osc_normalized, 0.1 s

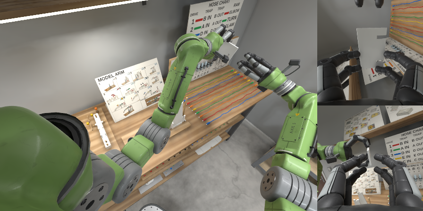R 709 -19 470, 32 92 24, 93 -26 -25, 17, tips 19 -17 146, 18 17 146, -18 17 147, -18 -17 147. L 746 91 495, 93 -26 -25, -16 30 -94, 49, tips 19 36 133, 18 -29 131, -18 -27 131, -18 19 127. Base. Head 29 49. Camera 104 37 774, 58 32 -75, 48 -88 0

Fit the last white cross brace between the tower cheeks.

[0.011, 0.035, 0.013, -0.016, -0.024, 0.000, 0.73, 0.000, 0.000, 0.000, 0.000, 0.000, 0.000, 0.000, 0.000, 0.000, 0.000, 0.000, 0.000, 0.000, 0.000, 0.000, 0.000, 0.000, 0.000, 0.47, 0.000, 0.000, 0.000, 0.000, 0.000, 0.000, 0.000, 0.000, 0.000, 0.000, 0.000, 0.000, 0.000, 0.000, 0.000, 0.000, 0.000]
